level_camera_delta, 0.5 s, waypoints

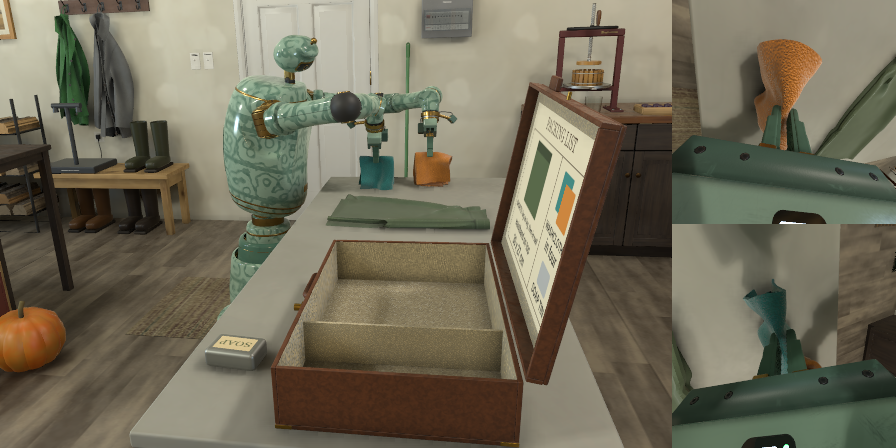R 130 430 2058, 5 93 35, 12 -36 93, 9. L 331 431 2102, -5 94 -35, -15 -35 -93, 10. Base. Camera 546, -1 31 95, 100 4 0

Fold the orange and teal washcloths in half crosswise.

R491533464514500498494 L503534536486500502496 B500500500
